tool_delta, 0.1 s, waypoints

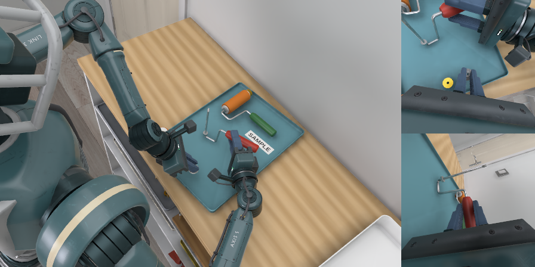R 143 831 594, -13 5 99, 5 -100 6, 24. L 28 850 510, 56 82 12, 20 0 -98, 10. Base. Camera 908, 5 81 59, 100 -6 0

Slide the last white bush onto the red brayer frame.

R500501500500500500477 L556451444494500509497 B500500500
